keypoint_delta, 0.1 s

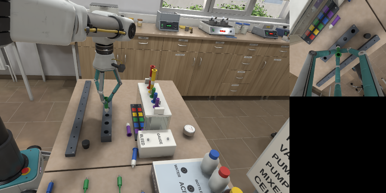R -118 413 570, 0 100 0, -92 0 -40, 11, tips 0 -10 199, 12 7 199, -10 6 199. Base. Camera 526, 6 55 83, 100 -10 0

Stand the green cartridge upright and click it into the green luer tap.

R504488500489501497509501505t500510497i487493495m513492495 B500500500
